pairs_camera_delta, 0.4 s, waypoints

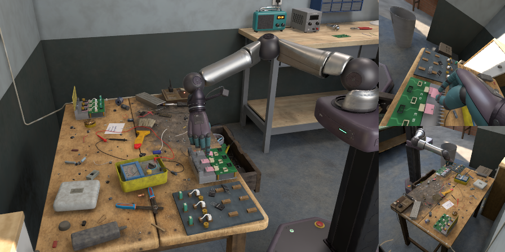R 62 83 1167, 15 85 50, 1 50 -87, 1, tips 15 35 125, 16 57 126, 7 45 65, -10 42 58, -22 41 53. Base. Camera 714, -1 -89 -46

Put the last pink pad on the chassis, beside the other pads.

position x=-23 y=-12 z=+84 rotation rx=-2.8 ry=-8.8 rz=-9.2 grip=-1 thumb thumb_x=+1 thumb_y=+8 thumb_z=-2 index index_x=+1 index_y=-7 index_z=-2 middle middle_x=+0 middle_y=+0 middle_z=+0 ring ring_x=+0 ring_y=+0 ring_z=+0 little little_x=+0 little_y=+0 little_z=+0
